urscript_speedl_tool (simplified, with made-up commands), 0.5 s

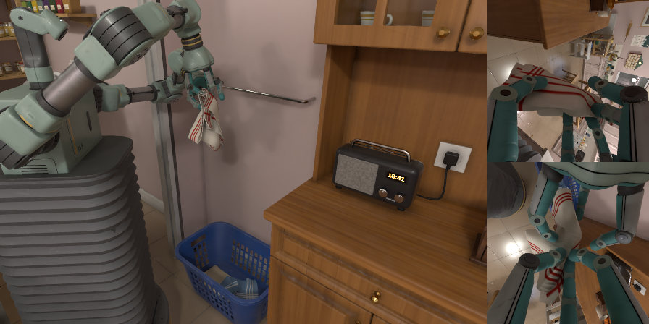R -111 223 968, 22 96 15, 97 -23 5, 1, tips 0 -11 147, 6 5 146, -4 5 146. L -103 267 1007, 51 53 -68, 71 -70 0, 67, tips 0 42 147, 36 -21 146, -36 -21 147. Camera 1400, 0 43 90, 100 0 0

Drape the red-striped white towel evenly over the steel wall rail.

right: speedl(in_tool([0.000, 0.000, 0.000, 0.00, 0.00, 0.00]), a=5)
right: rq_move(225)
right: set_thumb([0.000, 0.000, 0.000])
right: set_index([0.000, 0.000, 0.000])
right: set_middle([0.000, 0.000, 0.000])
left: speedl(in_tool([0.000, 0.000, 0.000, 0.00, 0.00, 0.00]), a=5)
left: rq_move(163)
left: set_thumb([0.000, -0.016, 0.000])
left: set_index([-0.012, 0.007, 0.000])
left: set_middle([0.013, 0.008, 0.000])
